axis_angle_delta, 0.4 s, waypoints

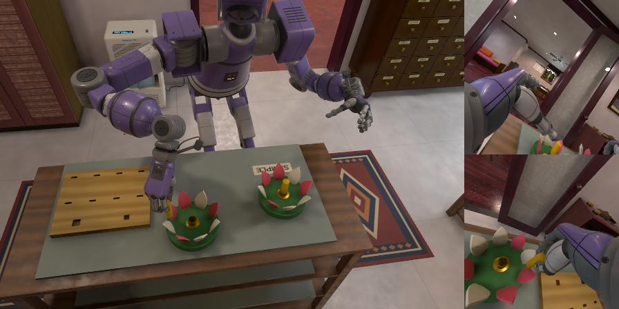R 528 -345 849, 0 0 -100, 83 -56 0, 14, tips 15 32 124, 24 61 125, 6 60 125, -10 43 55. L 436 254 946, 40 -91 -12, -86 -33 -38, 96, tips 15 12 123, 21 -106 124, 4 -106 125, -13 -107 122. Base. Camera 1055 -346 1612, -63 23 -74, 30 95 3

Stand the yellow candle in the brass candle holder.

right position: 2.0 6.1 -0.5; rotation: 0.12 -0.05 0.99 4.5; gripper: 0.0; thumb: 0.1 0.8 -0.2; index: -0.1 -0.5 -0.1; middle: 0.0 -0.4 -0.2; ring: 0.0 -0.1 0.1
left position: 0.0 0.0 0.0
